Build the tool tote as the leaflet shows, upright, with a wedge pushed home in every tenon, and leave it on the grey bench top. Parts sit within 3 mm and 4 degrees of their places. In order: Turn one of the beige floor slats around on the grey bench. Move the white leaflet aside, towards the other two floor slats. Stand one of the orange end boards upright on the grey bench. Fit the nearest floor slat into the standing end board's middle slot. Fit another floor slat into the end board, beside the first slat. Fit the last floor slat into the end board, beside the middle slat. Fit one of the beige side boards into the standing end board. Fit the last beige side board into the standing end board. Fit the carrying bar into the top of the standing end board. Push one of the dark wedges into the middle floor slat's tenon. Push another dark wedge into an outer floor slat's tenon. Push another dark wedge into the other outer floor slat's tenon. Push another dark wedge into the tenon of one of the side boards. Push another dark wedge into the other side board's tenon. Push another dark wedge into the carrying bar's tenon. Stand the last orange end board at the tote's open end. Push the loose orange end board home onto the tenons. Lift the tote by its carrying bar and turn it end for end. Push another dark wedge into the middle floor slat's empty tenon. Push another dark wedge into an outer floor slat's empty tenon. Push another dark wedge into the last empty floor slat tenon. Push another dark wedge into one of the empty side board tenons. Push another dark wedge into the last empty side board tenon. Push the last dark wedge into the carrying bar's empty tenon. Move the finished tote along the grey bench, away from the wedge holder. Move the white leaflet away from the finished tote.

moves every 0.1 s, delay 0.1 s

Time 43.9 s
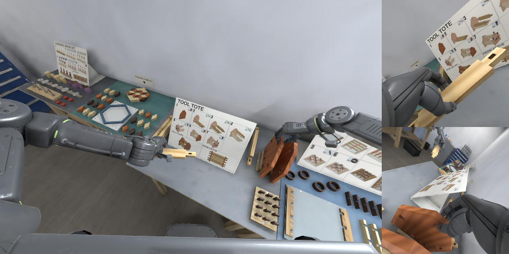C551 R601622336500600500410500543009t512529604i519550605m505550606r492533549l483532546e628551259 L471628325500600501492501400032t513484604i519439605m505440605r492466549l483468545e400551297

R491460491
R481458481
R470458470
R461459461
R456462455
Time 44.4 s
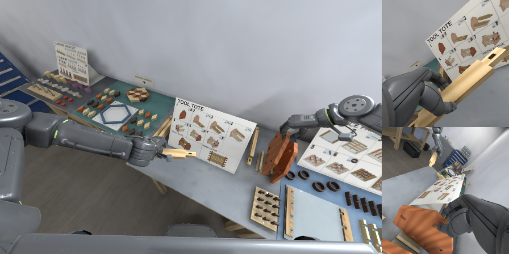C551 R595605330501600500410500543009t513529604i519550605m505550605r492533549l483532546e630547248 L471628325500600500492500400032t513484604i519439605m505440605r492466549l483468545e400551297

R454463454
R453464453
R454465454
R455466455
R461471460
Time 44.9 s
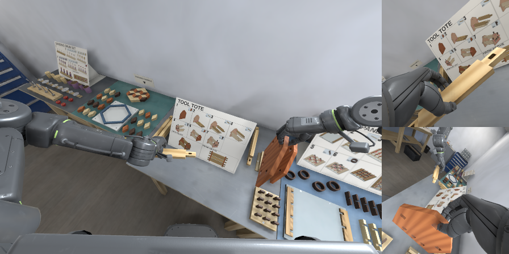C550 R580592314501600501410501544009t513529604i519550605m505549605r492533549l483532546e632547238 L471628326500600501492501400032t513484604i519439605m505440605r492466549l483468545e400551297

R468476467
R479485479
hold
R495496495
hold
